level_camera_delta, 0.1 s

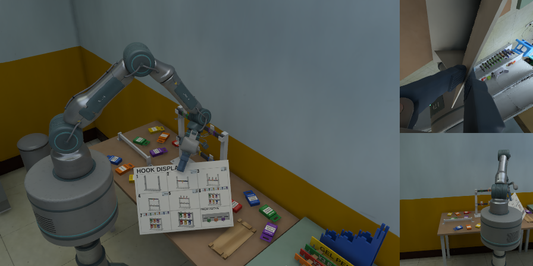R -77 948 1166, -33 81 -48, 2 -50 -86, 3. Base. Camera 1240, 0 55 84, 100 -1 0

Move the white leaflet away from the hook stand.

R493504476497467504497 B500500500
